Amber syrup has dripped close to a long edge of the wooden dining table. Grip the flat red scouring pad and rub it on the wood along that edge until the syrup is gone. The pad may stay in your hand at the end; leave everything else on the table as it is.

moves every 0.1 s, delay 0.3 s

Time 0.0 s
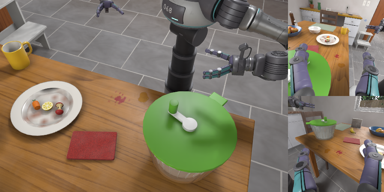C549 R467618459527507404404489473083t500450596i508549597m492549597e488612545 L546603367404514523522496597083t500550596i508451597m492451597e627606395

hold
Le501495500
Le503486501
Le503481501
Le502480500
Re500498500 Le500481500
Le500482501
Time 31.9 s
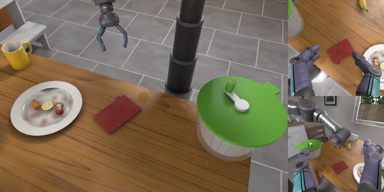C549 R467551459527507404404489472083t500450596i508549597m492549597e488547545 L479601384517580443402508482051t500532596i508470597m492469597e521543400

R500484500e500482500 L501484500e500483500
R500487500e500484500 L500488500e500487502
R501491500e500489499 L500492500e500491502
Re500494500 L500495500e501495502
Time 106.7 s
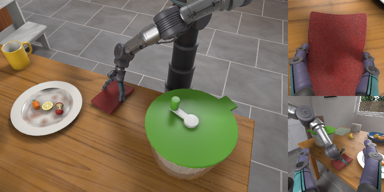C549 R467598459527507404404489472083t500450596i508549597m492549597e488592545 L470669397470582451418505558083t500549596i508453597m492449596e522596405

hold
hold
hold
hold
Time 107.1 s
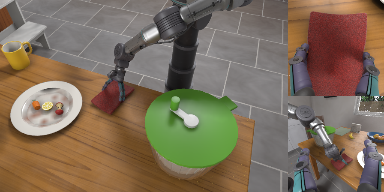C549 R467598459527507404404489472083t500450596i508549597m492549597e488592545 L470669397470582451418505558083t500549596i508453597m492449596e522596405

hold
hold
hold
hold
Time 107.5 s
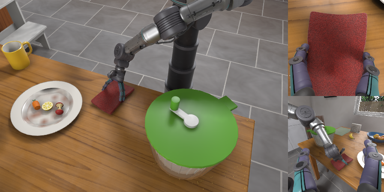C549 R467598459527507404404489472083t500450596i508549597m492549597e488592545 L470669397470582451418505558083t500549596i508453597m492449596e522596405

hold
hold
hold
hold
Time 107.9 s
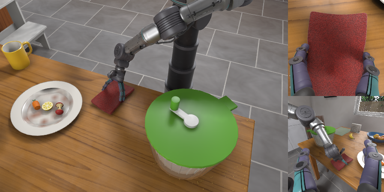C549 R467598459527507404404489472083t500450596i508549597m492549597e488592545 L470669397470582451418505558083t500549596i508453597m492449596e522596405

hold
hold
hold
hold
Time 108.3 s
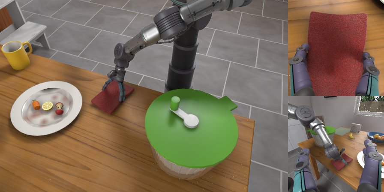C549 R467598459527507404404489472083t500450596i508549597m492549597e488592545 L470669397470582451418505558083t500549596i508453597m492449596e522596405

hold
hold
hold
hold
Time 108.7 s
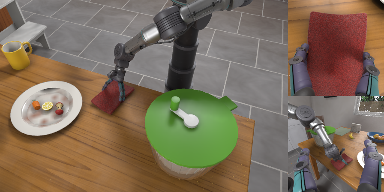C549 R467598459527507404404489472083t500450596i508549597m492549597e488592545 L470669397470582451418505558083t500549596i508453597m492449596e522596405

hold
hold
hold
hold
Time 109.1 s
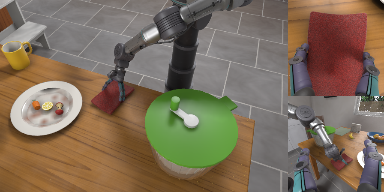C549 R467598459527507404404489472083t500450596i508549597m492549597e488592545 L470669397470582451418505558083t500549596i508453597m492449596e522596405

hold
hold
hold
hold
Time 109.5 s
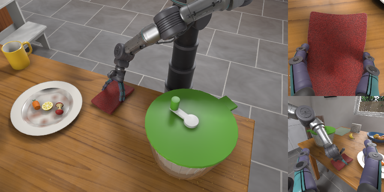C549 R467598459527507404404489472083t500450596i508549597m492549597e488592545 L470669397470582451418505558083t500549596i508453597m492449596e522596405

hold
L506500499
L512500497
L522500494
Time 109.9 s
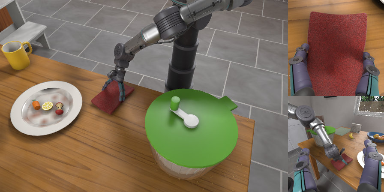C549 R467598459527507404404489472083t500450596i508549597m492549597e488592545 L470669397470582451418505558083t500549596i508453597m492449596e522596405

L531499491e507487475
L540500488
L545500487
L547500487
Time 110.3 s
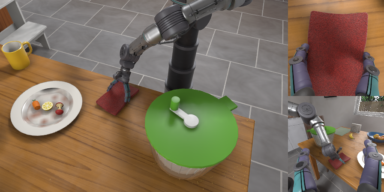C549 R467598459527507404404489472083t500450596i508549597m492549597e488592545 L477669395470582451418505558083t500549596i508453597m492449596e522593401

L547500487
L543500488
L536500490
L525500493
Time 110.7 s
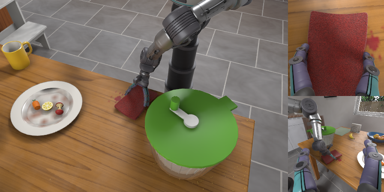C549 R467598459527507404404489472083t500450596i508549597m492549597e488592545 L497669390470582451418505558083t500549596i508453597m492449596e528588389

L516500496
L508500498
hold
hold
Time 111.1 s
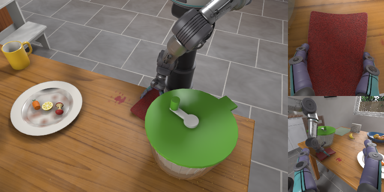C549 R468598459527507404404489472083t500450596i508549597m492549597e488592545 L510669386470582451418505558083t500549596i508453597m492449596e534586382

hold
hold
hold
hold
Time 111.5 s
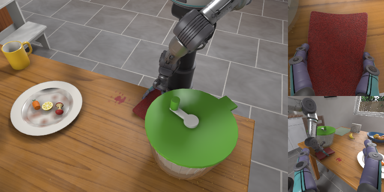C549 R467598459527507404404489472083t500450596i508549597m492549597e488592545 L511669386470582451418505558083t500549596i508453597m492449596e535586381

hold
hold
hold
hold
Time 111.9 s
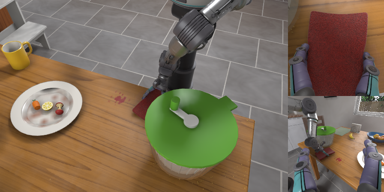C549 R467598459527507404404489472083t500450596i508549597m492549597e488592545 L511669386470582451418505558083t500549596i508453597m492449596e535586381

hold
hold
hold
hold
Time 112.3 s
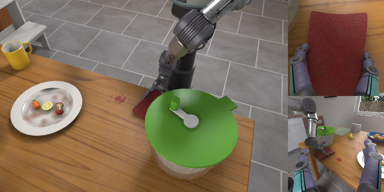C549 R467598459527507404404489472083t500450596i508549597m492549597e488592545 L511669386470582451418505558083t500549596i508453597m492449596e535586381

hold
hold
hold
hold
